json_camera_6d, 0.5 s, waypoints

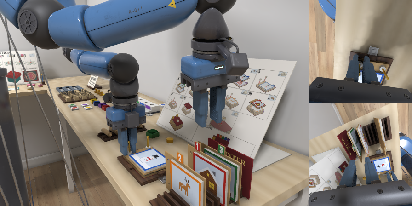R 106 27 446, 7 89 44, -93 22 -30, 24. L -74 127 631, 2 96 26, 85 -15 50, 14. Base. Camera 317, -2 -97 -26
{"right": {"position": [0.106, 0.027, 0.446], "rotation": [0.362, 0.391, -0.846, -0.930, 0.216, -0.298], "gripper": 0.024}, "left": {"position": [-0.074, 0.127, 0.631], "rotation": [-0.521, -0.215, 0.826, 0.854, -0.152, 0.498], "gripper": 0.014}, "base": [0.000, 0.000, 0.000]}

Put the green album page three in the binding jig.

{"right": {"position": [0.106, 0.027, 0.446], "rotation": [0.362, 0.391, -0.846, -0.930, 0.216, -0.298], "gripper": 0.024}, "left": {"position": [-0.073, 0.125, 0.630], "rotation": [-0.520, -0.215, 0.826, 0.854, -0.152, 0.498], "gripper": 0.018}, "base": [0.000, 0.000, 0.000]}
